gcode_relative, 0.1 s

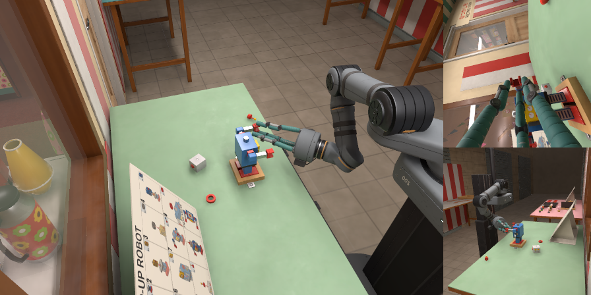R 364 -435 134, 73 -68 0, -33 -36 -87, 30. Base. Camera 696 330 881, -18 -69 -71, -96 28 -3

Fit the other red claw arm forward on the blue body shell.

G91 G1 X0.0 Y2.3 Z-0.1 A0.0 B0.0 C0.0 S0.0
